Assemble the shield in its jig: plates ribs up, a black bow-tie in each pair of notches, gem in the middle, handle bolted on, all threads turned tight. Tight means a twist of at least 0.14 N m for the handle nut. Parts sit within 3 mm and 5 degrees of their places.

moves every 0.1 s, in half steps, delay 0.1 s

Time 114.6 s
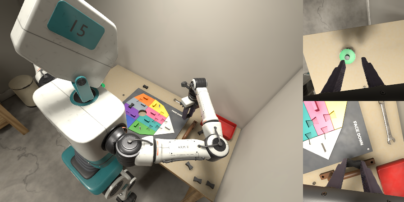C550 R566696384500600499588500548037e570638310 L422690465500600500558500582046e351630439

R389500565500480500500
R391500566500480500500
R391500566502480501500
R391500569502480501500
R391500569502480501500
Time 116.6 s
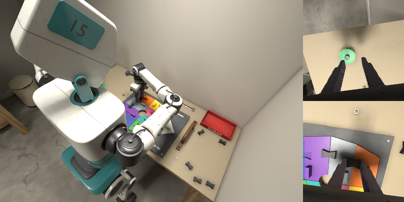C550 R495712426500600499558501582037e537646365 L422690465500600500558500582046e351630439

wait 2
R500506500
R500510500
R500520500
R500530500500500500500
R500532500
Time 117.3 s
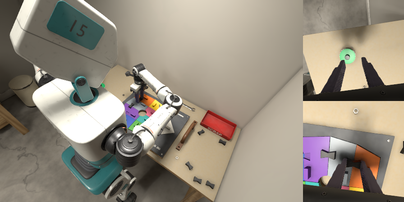C550 R495713426500600500558500581037e537647365 L422690465500600500558499582046e351630439

R500530500
R500510500
R500500500
R500498500
hold
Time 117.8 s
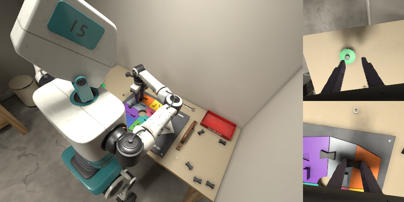C550 R495714426500600500558500581037e538647365 L422690465500600500558500582046e351630439

hold
hold
R500500500500500500510
R500500500500500500509
hold
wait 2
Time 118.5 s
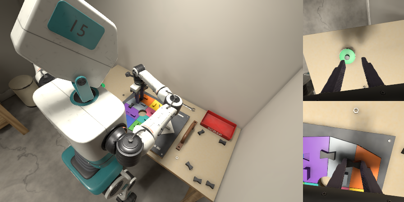C550 R495714426500600500558500581037e537647365 L422690465500600500558500582046e351630439

hold
R500496500
R500480500
R500466500
R500472500
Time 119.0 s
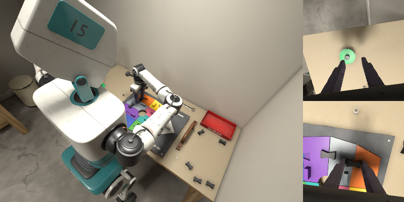C550 R495712426500600500558500581046e538646365 L422690465500600500558500582046e351630439

R500488503
hold
R500500500
hold
R500500500502500501460
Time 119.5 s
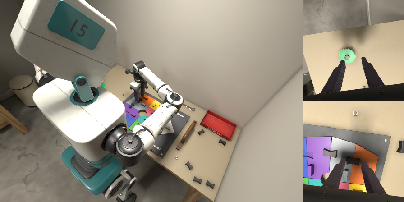C550 R495709427500600500558500581046e538644365 L422690465500600500558500582046e351630439

R500500500502500501460
R500500500500500500460
hold
hold
R500500500500500500474
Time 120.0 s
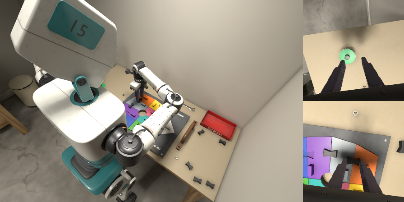C550 R495709426500600500558500581026e538644365 L422690465500600500558500582046e351630439

hold
hold
hold
hold
hold
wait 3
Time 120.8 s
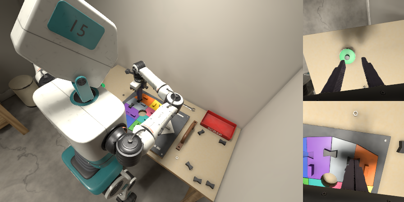C550 R495709426500600500558500581000e538644365 L422690465500600500558500582046e351630439

hold
R500510500
R501518498
R500518500
R500516500
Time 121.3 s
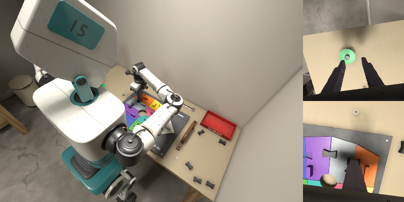C550 R495711426500600500558500581000e538645365 L422690465500600500558500582046e351630439

R500520500
R500530500
R500534500
R500532500
R500520500
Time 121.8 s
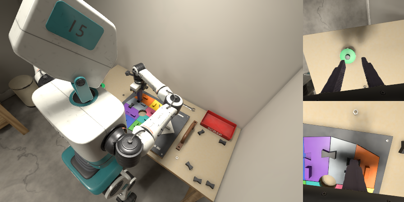C550 R495712426500600501558499581000e538646365 L421690465501600500558499582046e351630439

R500508500 L502502504
R500504500
hold
hold
hold
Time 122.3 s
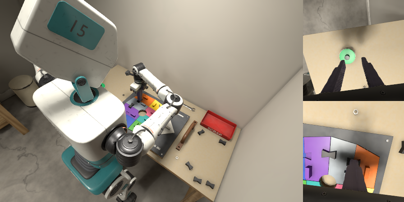C550 R495712426500600500558500581000e538646365 L422690465500600500558500582046e351630439

R500484500
R505462496
R526438485500502500500
R554432468500506500540
R585452453500510500540
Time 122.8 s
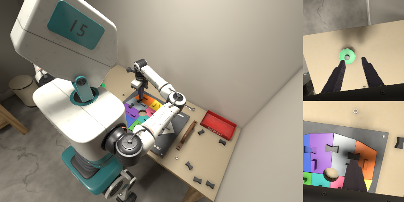C550 R499702424500600500559500581000e540642363 L422690465500600500558500582046e351630439

R604480441499512502540
R611496435497512500540
R611502435497514500540
R609502437498514499536
R611502435498512499500
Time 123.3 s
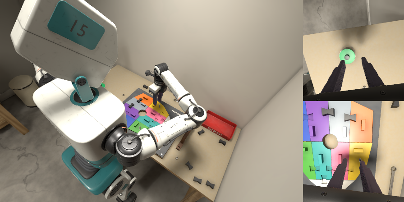C550 R527698408499600500569500573046e559639343 L422690465501600500558500582046e351630439

R612500437500512500500
R611500438500514500500
R609500437498514499500
R611500435498514499500
R612500437498514499500
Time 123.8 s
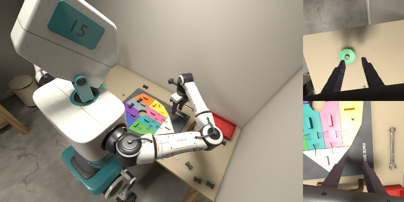C550 R557698391500600500577500564050e569639319 L422690465501600500558500582046e351630439

R611502438498512499500
R609502437498512499500
R605506439500512500500
R592526447500512500500
R573546459498510499500
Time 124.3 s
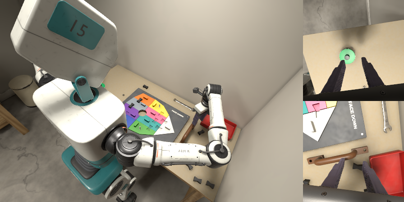C550 R587699374499600500584501554050e571639302 L422690465500600500558500582046e351630439

R542550477
R517544490
R505526496
hold
hold
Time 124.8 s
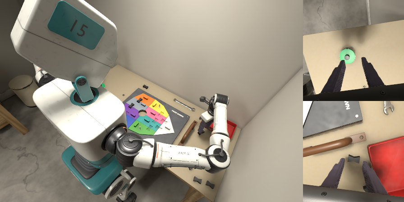C550 R595709369499600499586501552050e570642299 L422690465500600500558500582046e351630439

R499500502
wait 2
R500522500
R500544500
R500550500
R500542503503502500500
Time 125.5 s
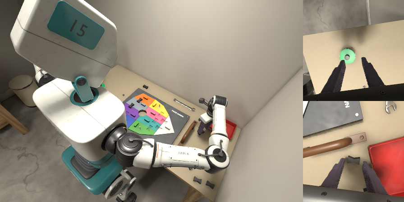C550 R595714369500600499586501552050e570643299 L422690465500600500558500582046e351630439

R499524502
R500508500
hold
R500500500500500500460
R500500500500500500460
R500500500500500500460
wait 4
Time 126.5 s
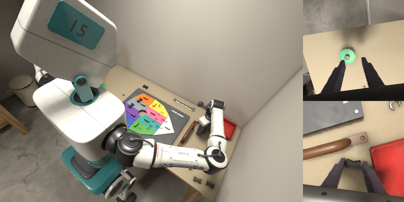C550 R595720370500600500586500551050e570645299 L422690465500600500558500582046e351630439

hold
R500500500500500500490
R500500500500500500490
R500500500500500500490
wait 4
R500480500
R498458499
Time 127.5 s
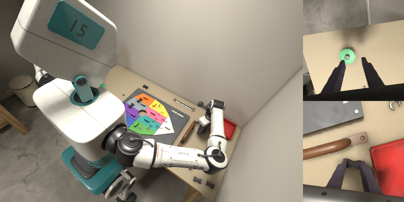C550 R595719370500600500586500551037e570645299 L422690465500600500558500582046e351630439

R493424500500498500500
R481402506e504462498
R448410513500494500500
R413436520497492500500
R389468525497490500500
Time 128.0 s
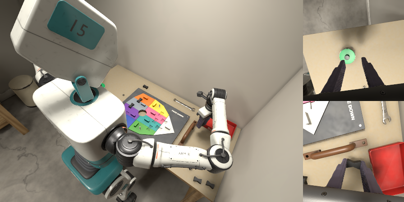C550 R587699371501600501584499554037e570638298 L422690465500600500558500582046e351630439

R380490527499488502500
R377500528500488503500
R378502529500488503500
R378502529500488503500
R378500529499488502500
